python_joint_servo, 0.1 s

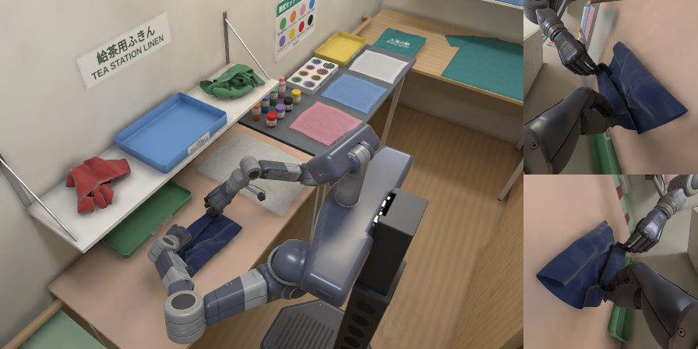R joints 29 51 -64 100 -129 70 136, 521 -13 74, 50 -4 -87, 8 100 -1, 0, tips 16 47 124, 21 60 126, 4 56 126, -13 50 122, -27 52 109. L joints 57 100 -112 91 -38 34 78, 541 193 73, 50 -3 -87, 7 100 1, 0, tips 15 -48 123, 21 -63 126, 3 -61 126, -12 -55 122, -27 -57 109. Torso joints 538. Base. Camera -138 729 1279, 36 -59 -72, -85 -52 0
right.servo_j([0.505, 0.887, -1.116, 1.746, -2.258, 1.229, 2.382])
right.gripper.move(0.000)
right.move_thumb(0.016, 0.047, 0.124)
right.move_index(0.021, 0.060, 0.126)
right.move_middle(0.004, 0.056, 0.126)
right.move_ring(-0.013, 0.050, 0.122)
right.move_little(-0.027, 0.052, 0.109)
left.servo_j([0.993, 1.750, -1.947, 1.583, -0.670, 0.592, 1.359])
left.gripper.move(0.000)
left.move_thumb(0.015, -0.048, 0.123)
left.move_index(0.021, -0.063, 0.126)
left.move_middle(0.003, -0.061, 0.126)
left.move_ring(-0.012, -0.055, 0.122)
left.move_little(-0.027, -0.057, 0.109)
torso.move(0.538)
base.move(0.000, 0.000, 0.000)

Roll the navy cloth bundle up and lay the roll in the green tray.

right.servo_j([0.535, 0.849, -1.147, 1.833, -2.331, 1.241, 2.418])
right.move_thumb(0.018, 0.071, 0.113)
right.move_index(0.020, 0.044, 0.120)
right.move_middle(0.005, 0.046, 0.122)
right.move_ring(-0.013, 0.051, 0.122)
left.servo_j([1.057, 1.758, -1.944, 1.671, -0.696, 0.533, 1.347])
left.move_thumb(0.018, -0.071, 0.113)
left.move_index(0.020, -0.048, 0.121)
left.move_middle(0.004, -0.052, 0.122)
